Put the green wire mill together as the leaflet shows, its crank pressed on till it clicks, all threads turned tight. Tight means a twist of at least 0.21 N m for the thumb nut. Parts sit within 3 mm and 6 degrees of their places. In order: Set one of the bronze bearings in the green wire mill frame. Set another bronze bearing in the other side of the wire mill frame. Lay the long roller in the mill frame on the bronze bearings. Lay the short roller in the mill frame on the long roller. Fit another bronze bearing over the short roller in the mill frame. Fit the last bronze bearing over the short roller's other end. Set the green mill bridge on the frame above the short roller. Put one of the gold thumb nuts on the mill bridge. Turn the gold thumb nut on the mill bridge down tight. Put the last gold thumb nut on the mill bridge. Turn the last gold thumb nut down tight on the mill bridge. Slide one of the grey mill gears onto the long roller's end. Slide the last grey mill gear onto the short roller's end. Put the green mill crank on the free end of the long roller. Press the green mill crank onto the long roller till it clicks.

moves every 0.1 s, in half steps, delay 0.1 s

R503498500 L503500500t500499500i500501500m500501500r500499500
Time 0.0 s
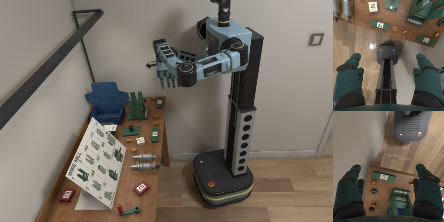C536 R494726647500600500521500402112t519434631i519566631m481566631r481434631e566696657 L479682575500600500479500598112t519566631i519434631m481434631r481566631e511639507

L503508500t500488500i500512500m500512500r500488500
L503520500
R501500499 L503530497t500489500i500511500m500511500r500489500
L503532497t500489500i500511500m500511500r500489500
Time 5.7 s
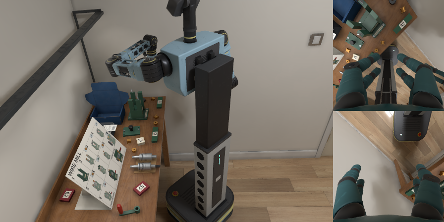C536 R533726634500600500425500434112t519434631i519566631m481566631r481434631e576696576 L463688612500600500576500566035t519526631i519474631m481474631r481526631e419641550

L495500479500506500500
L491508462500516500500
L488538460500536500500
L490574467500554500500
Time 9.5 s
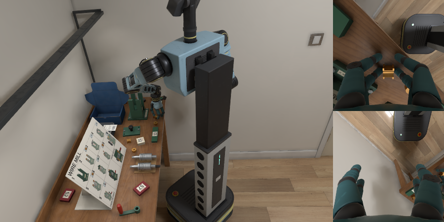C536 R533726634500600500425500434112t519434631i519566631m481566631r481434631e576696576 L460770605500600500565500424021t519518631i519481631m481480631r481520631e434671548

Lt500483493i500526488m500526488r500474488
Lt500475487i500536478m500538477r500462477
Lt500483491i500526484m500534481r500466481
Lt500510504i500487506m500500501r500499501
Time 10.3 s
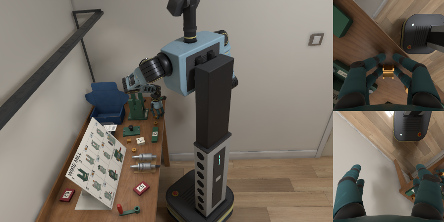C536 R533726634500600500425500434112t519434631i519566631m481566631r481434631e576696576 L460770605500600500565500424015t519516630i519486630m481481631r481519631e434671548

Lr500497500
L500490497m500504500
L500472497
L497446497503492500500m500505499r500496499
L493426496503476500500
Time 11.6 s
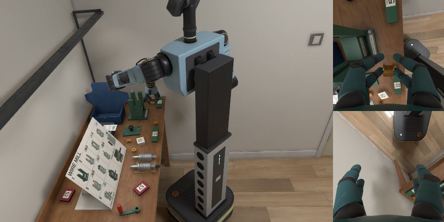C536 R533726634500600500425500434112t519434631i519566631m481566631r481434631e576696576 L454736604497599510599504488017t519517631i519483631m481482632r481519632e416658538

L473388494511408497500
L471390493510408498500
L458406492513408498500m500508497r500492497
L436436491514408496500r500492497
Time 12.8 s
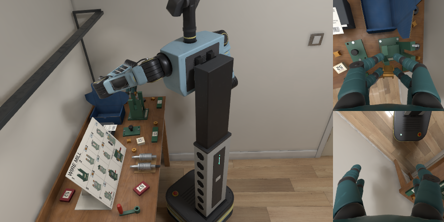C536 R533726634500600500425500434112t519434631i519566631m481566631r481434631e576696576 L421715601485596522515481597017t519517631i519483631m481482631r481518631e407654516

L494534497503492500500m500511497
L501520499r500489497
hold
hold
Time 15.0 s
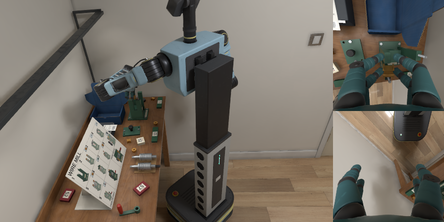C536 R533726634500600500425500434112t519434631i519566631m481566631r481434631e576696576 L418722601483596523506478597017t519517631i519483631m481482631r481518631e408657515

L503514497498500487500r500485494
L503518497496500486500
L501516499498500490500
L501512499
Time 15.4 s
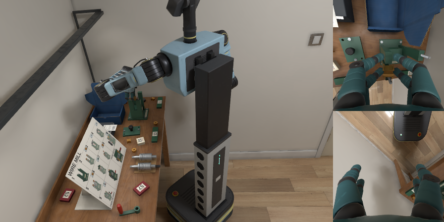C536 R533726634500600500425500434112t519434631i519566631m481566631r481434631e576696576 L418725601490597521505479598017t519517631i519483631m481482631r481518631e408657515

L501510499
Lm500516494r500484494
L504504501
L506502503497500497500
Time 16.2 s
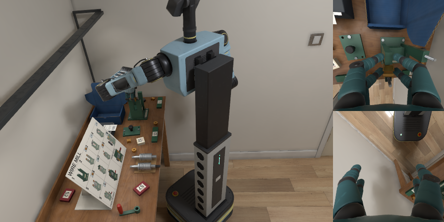C536 R533726634500600500425500434112t519434631i519566631m481566631r481434631e576696576 L419727602496599514504487599017t519517631i519483631m481482631r481518631e409658520

L499506504472500480500
L499506501479500484500
L499508499485500489500
L499506499
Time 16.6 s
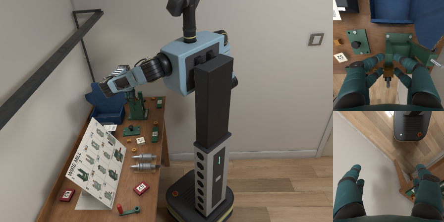C536 R533726634500600500425500434112t519434631i519566631m481566631r481434631e576696576 L418728602505600501503499600017t519517631i519483631m481482631r481518631e411658526

Lm500517494r500482494
hold
Lm500518494
hold
Lr500482493
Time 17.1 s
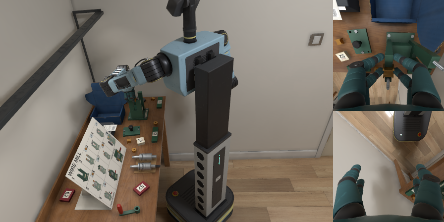C536 R533726634500600500425500434112t519434631i519566631m481566631r481434631e576696576 L418729602506600498504502600018t519517631i519483631m481482631r481518632e412658528

hold
Lm500518493r500481493
L501502499
L501514499502500507500r500481492
L501530499502500513500t500509500i500491500m500510494r500490494
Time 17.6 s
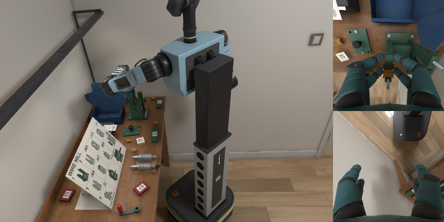C536 R533726634500600500425500434112t519434631i519566631m481566631r481434631e576696576 L418729602506600498504501600018t519517631i519483631m481482632r481518632e412659528

L503544497502500513500t500512501i500490500m500507495r500493495
L503554497t500509500m500506495r500494495
L501560499t500503500m500504496r500495496
L500562497m500503497r500497497
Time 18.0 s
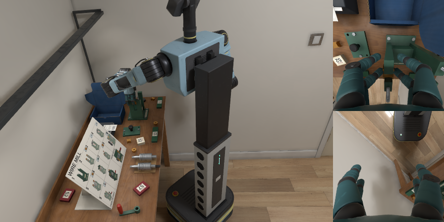C536 R533726634500600500425500434112t519434631i519566631m481566631r481434631e576696576 L418736602500600499503501600036t519527631i519475631m481482630r481518630e413661529

L501556499501500501500m500501498r500498498
L503548497m500500499r500500499
L501536499m500499500r500501500
L501524499m500498501r500502501
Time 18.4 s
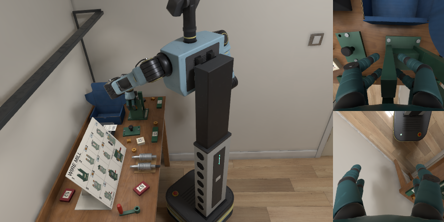C536 R533726634500600500425500434112t519434631i519566631m481566631r481434631e576696576 L418747602500600499503501600037t519527631i519474631m481480628r481519628e417665531

L500514497m500497502r500503502
Lm500495503r500505503
Lm500495502r500505502
L501498499r500504501
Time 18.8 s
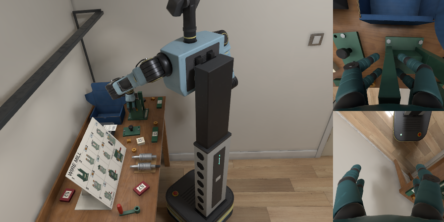C536 R533726634500600500425500434112t519434631i519566631m481566631r481434631e576696576 L418749602500600499503501600037t519527631i519474631m481477630r481522630e417666531

hold
hold
Lm500499500
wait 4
L501480499
L501456499
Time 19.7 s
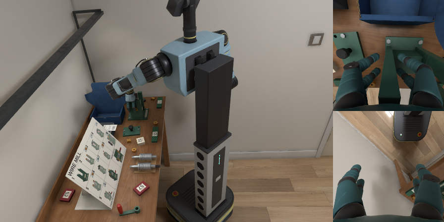C536 R533726634500600500425500434112t519434631i519566631m481566631r481434631e576696576 L418749602500600500503500600037t519527631i519474631m481474631r481526631e417666531

L501426499
L501404499
L501388499
L501382496499498499500t500499500i500502500m500501500r500499500
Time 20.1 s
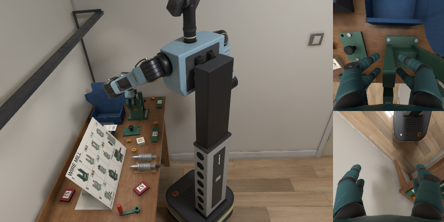C536 R533726634500600500425500434112t519434631i519566631m481566631r481434631e576696576 L418739602500600500503500600037t519527631i519473631m481474631r481526631e414662529

L504380490497486500500i500501500m500500501r500500501
L503380481494470500500
L505384470492448500500
L509388460489430503500
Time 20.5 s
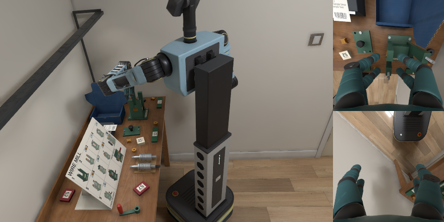C536 R533726634500600500425500434112t519434631i519566631m481566631r481434631e576696576 L418717600499600499493501600035t519526631i519474631m481474632r481526631e409653525

L509394451486418504500
L511400446486414504500m500500499r500500499
L512412438486412504500
L513424431486412506500e483460468
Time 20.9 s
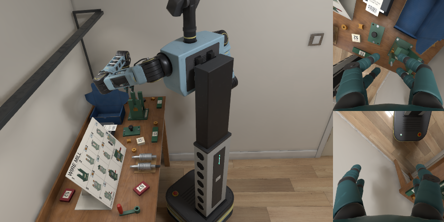C536 R533726634500600500425500434112t519434631i519566631m481566631r481434631e576696576 L419701594499600493455506589035t519526631i519474631m481474632r481526632e406650522

L514440421486412509500e479446457
L518456411486412509500e481452446
L520472400486412509500
L521484393485414511500
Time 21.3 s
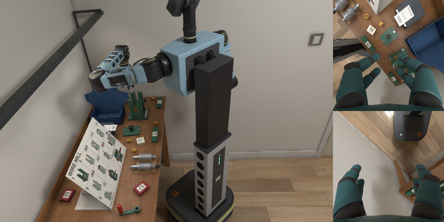C536 R533726634500600500425500434112t519434631i519566631m481566631r481434631e576696576 L422690579500599486414507551035t519526631i519474631m481474631r481526631e403641512

L521494390485416511500
L520498394485420511500
L518500411486432509500
L513500434489448506500
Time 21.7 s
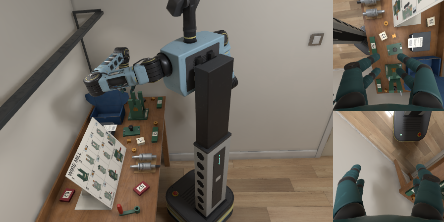C536 R533726634500600500425500434112t519434631i519566631m481566631r481434631e576696576 L425688564502598480401504510035t519526631i519474631m481474631r481526631e403640502

L511500461493470505500
L506500481496486502500
hold
hold
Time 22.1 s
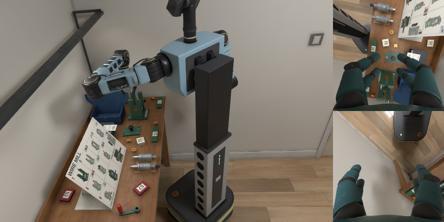C536 R533726634500600500425500434112t519434631i519566631m481566631r481434631e576696576 L426689555503597476401500487035t519526631i519474631m481474631r481526631e403639495

hold
hold
B501498497
B502494487
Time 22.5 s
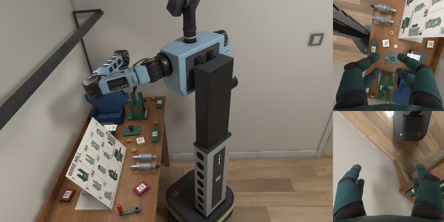C536 R533726634500600500425500434112t519434631i519566631m481566631r481434631e576696576 L426689555504597476401500487035t519526631i519474631m481474631r481526631e403639495

B505488472
B508481456
B510474444
B511470435
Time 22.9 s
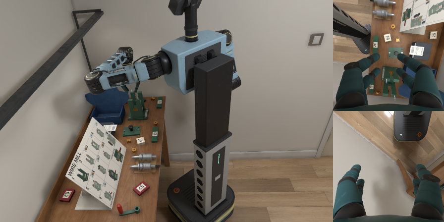C536 R548726639500600500418500443112t519434631i519566631m481566631r481434631e585696577 L433689573501597476400501499035t519526631i519474631m481474631r481526631e404640517

B511467428
B512466424
B512466425
B512467428
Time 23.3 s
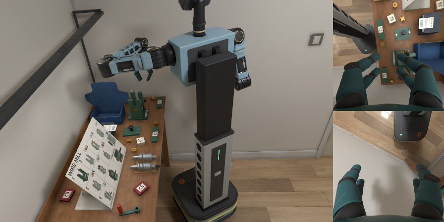C536 R579726645500600500407500462112t519434631i519566631m481566631r481434631e601696576 L452689605496597476402500520035t519526631i519474631m481474631r481526631e411639555

B510470435
B509475444
L500498497 B507481457
B505487471
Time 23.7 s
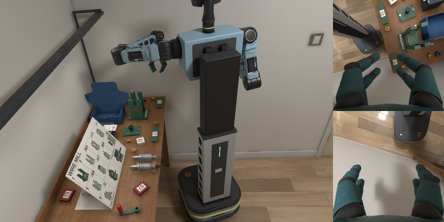C536 R602726645500600500403500477112t519434631i519566631m481566631r481434631e611696573 L470688625492597477406500535035t519526631i519474631m481474631r481526631e420639579

B503494486
hold
hold
hold
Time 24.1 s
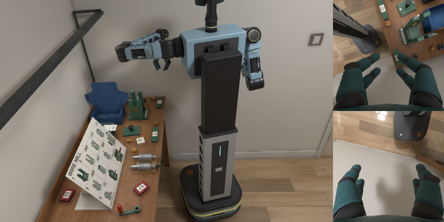C536 R606726644500600500402500481112t519434631i519566631m481566631r481434631e615696572 L474688629491597477408500538035t519526631i519474631m481474631r481526631e424639588

hold
hold
hold
hold
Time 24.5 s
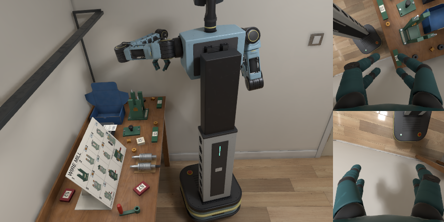C536 R606726644500600500402500480112t519434631i519566631m481566631r481434631e615696572 L474688629491597477408500538035t519526631i519474631m481474631r481526631e424639588

hold
hold
hold
hold
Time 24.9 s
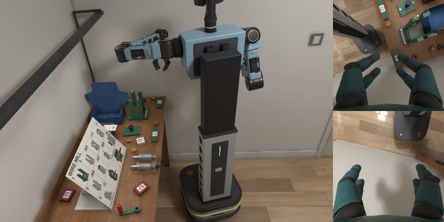C536 R606726644500600500402500480112t519434631i519566631m481566631r481434631e615696572 L474688629491597477408500538035t519526631i519474631m481474631r481526631e424639588

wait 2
L485500514
L468500533
L442500558500498500500
L425506578
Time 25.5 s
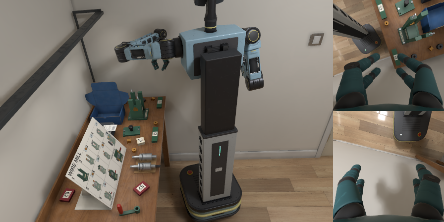C536 R606726644500600500402500480112t519434631i519566631m481566631r481434631e615696572 L471689632491597477408501538035t519526631i519474631m481474631r481526631e424639588

L417528587501498501500
L418556585501498501500
L437592567
L457620545
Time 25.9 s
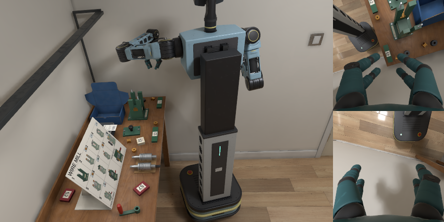C536 R606726644500600500402500480112t519434631i519566631m481566631r481434631e615696572 L458694646492597476407502537035t519526631i519474631m481474631r481526631e426640591

L475640528
L483646519
L485648516
L487648515
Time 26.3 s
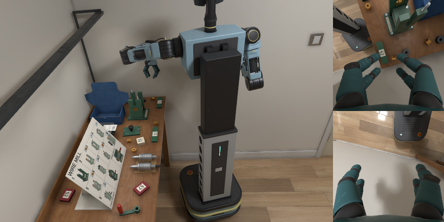C536 R606726644500600500402500480112t519434631i519566631m481566631r481434631e615696572 L453717652492597476407501536035t519526631i519474631m481474631r481526631e429647595

L487650515
L487650515
L487644515
L488632513
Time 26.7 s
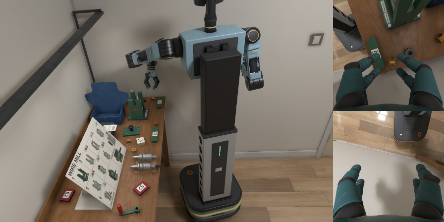C536 R606726644500600500402500480112t519434631i519566631m481566631r481434631e615696572 L450745656492597476407502536035t519526631i519474631m481474631r481526631e438659601

L491606510
L495576506
L497542503
L500520500
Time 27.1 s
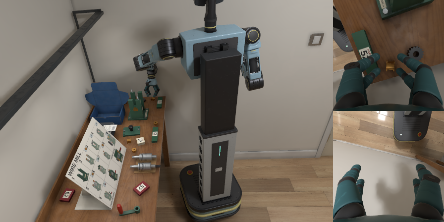C536 R606726644500600500402500480112t519434631i519566631m481566631r481434631e615696572 L448760657492597476407501536035t519526631i519474631m481474631r481526631e447666605

hold
hold
hold
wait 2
L500510500501502501500
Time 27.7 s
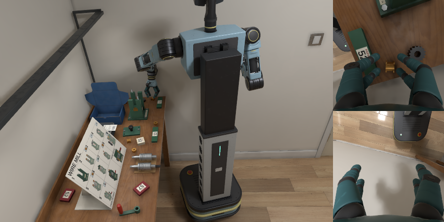C536 R606726644500600500402500480112t519434631i519566631m481566631r481434631e615696572 L448761658491597477407501537035t519526631i519474631m481474631r481526631e447666606

L499522501501506501500
L497532500
L497532500
L496530499
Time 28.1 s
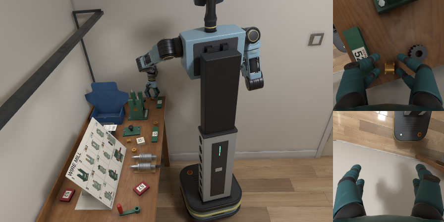C536 R606726644500600500402500480112t519434631i519566631m481566631r481434631e615696572 L448764658491597477408500539035t519526631i519474631m481474631r481526631e449668607

L499526499
L497516497
hold
hold
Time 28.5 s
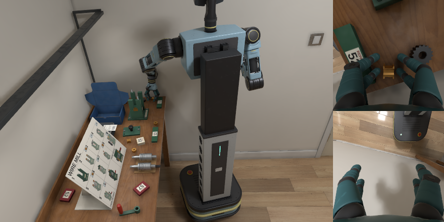C536 R606726644500600500402500480112t519434631i519566631m481566631r481434631e615696572 L447769658490597478408500539035t519526631i519474631m481474631r481526631e454670608

L501500499t500495500i500505500m500505500r500496500
Lm500509500
Lt500495500i500505500m500504500r500496500
Lt500495500i500505500m500504500r500496500
Lt500496500i500504500m500504500r500496500
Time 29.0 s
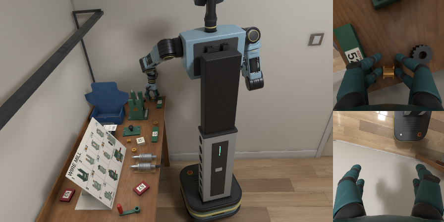C536 R606726644500600500402500480112t519434631i519566631m481566631r481434631e615696572 L447769658490597478408500539026t519521631i519479631m481478631r481522631e454670608

Lt500497500r500496500
Lt500499500i500501500m500502500r500499500
Lt500494498i500509497m500509498r500492498
Lt500488495i500519492m500518493r500482493
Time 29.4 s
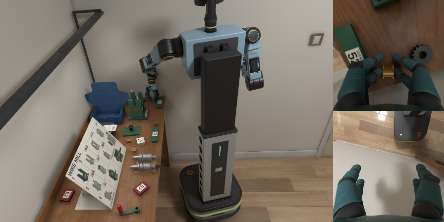C536 R606726644500600500402500480112t519434631i519566631m481566631r481434631e615696572 L447769658491597478408500539017t519517631i519483631m481480631r481519631e454670608

Lt500484493i500524488m500525489r500476489
Lt500504502i500494503m500502501r500499501
Lt500509504i500487505
Lm500502501
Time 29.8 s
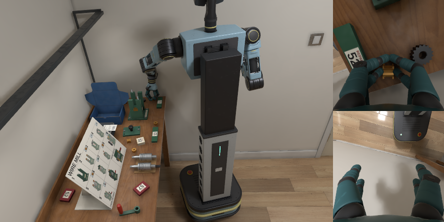C536 R606726644500600500402500480112t519434631i519566631m481566631r481434631e615696572 L447769658490597478408500539007t519513630i519490629m481482631r481519631e454670608

Lr500497500
hold
L503490497m500503500r500496500
L505470497
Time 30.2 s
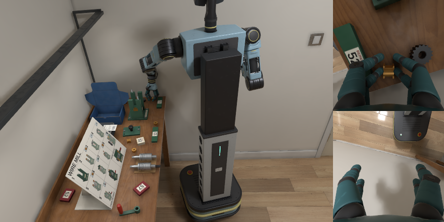C536 R606726644500600500402500480112t519434631i519566631m481566631r481434631e615696572 L447768658490597478408500539017t519517631i519483631m481482632r481519632e454670608

L503446494m500504499r500495499
L497422489
L487402478m500505498r500495498
L477380469r500494498e415434454
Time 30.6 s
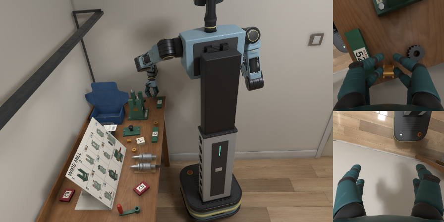C536 R606726645500600500402500480112t519434631i519566631m481566631r481434631e615696572 L447760657490597478408499539018t519517631i519483631m481481632r481519632e447667605

L470366462
L467360459m500506498r500494498
L465358458499500499500
L464356460m500507498r500493498
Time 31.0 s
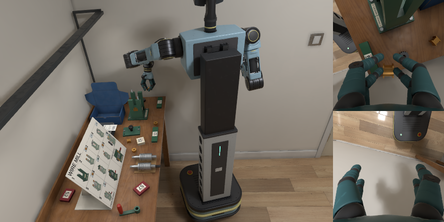C536 R606726644500600500402500480112t519434631i519566631m481566631r481434631e615696572 L442735651490597479408499539018t519517631i519483631m481481632r481518632e430652594

L464354460r500493497
L465356461m500507497
L464358457m500508497
L458362451r500493497
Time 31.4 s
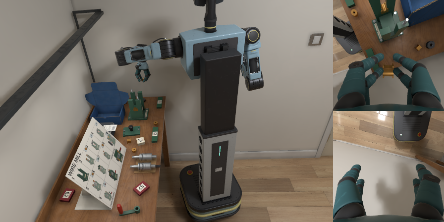C536 R606726644500600500402500480112t519434631i519566631m481566631r481434631e615696572 L435711644490597479408499539018t519517631i519483631m481481631r481518631e423642583

L447372439r500492497
L434390427m500508497
L420416412
L408444399m500509497
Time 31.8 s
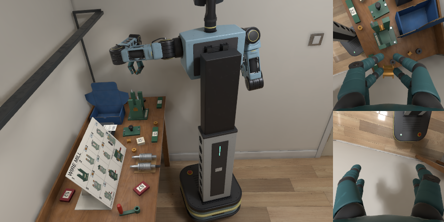C536 R606726644500600500402500480112t519434631i519566631m481566631r481434631e615696572 L427694635490597479408499539018t519517631i519483631m481482631r481518631e420636573

L402468391r500491497
L399484388
L399492388m500510497
L402496388r500490497
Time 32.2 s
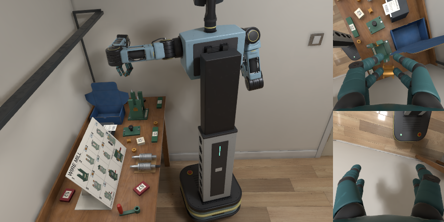C536 R606726644500600500402500480112t519434631i519566631m481566631r481434631e615696572 L410689618491597478408500539018t519517631i519483631m481482631r481518631e420629555

L405496391e522476421
L408496396
L420496410m500511497
L438498428r500489497
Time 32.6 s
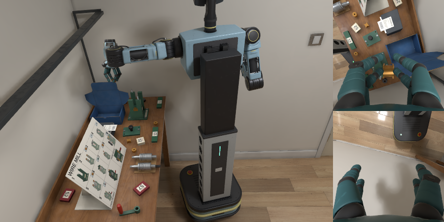C536 R606726644500600500402500480112t519434631i519566631m481566631r481434631e615696573 L393688600491597478408500539018t519517631i519483631m481482631r481518631e423624542

L462498453
L482498476
Lm500511496
Lm500512496r500488497
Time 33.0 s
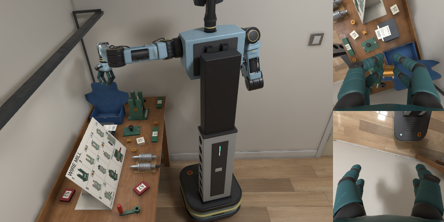C536 R606726644500600500402500480112t519434631i519566631m481566631r481434631e615696573 L386688592491597478408500539018t519517631i519483631m481482631r481518631e426623537

hold
hold
Lr500488496
hold
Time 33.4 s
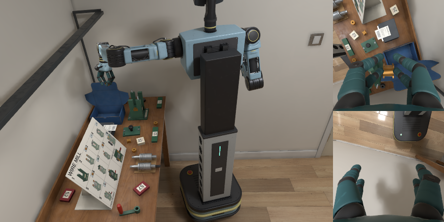C536 R606726644500600500402500480112t519434631i519566631m481566631r481434631e615696573 L386688592490597478408500539018t519517631i519483631m481482631r481518632e426623537

L504498501m500513496
Lr500487495
hold
Lm500513495
L504496498m500514495r500487495
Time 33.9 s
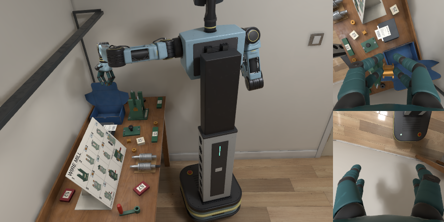C536 R606726644500600500402500480112t519434631i519566631m481566631r481434631e615696573 L386689592490597478408500539018t519517631i519483631m481482632r481518632e426623537

hold
hold
Lr500487494
Lm500515494 B500498497
Lr500486494 B498489485
